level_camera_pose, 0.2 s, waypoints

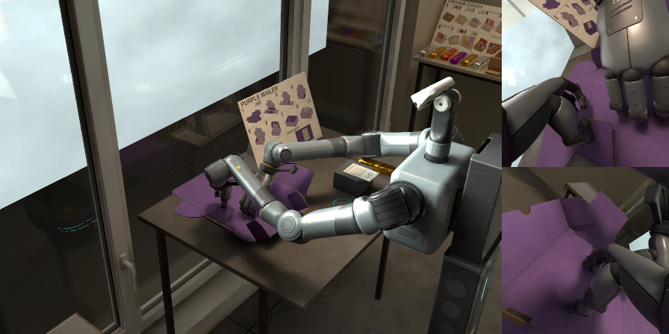R 28 1245 1728, -2 100 0, -67 -1 -74, 74, tips 15 0 123, 28 91 125, 6 89 124, -17 92 121. L -95 1232 1749, 0 100 1, -3 1 -100, 10, tips 17 -24 107, 25 -57 102, 6 -44 75, -13 -40 67. Camera 1263, 0 53 85, 100 0 0
R507811682498600500433499426074t500500500i500500500m500500500r500500500 L476808687500600501497501400010t500500500i500500500m500500500r500500500

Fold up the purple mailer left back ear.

R508817682500600500433500426071t502504501m500501501 L475799687497600501491501400013t500499500i501487507r500500501
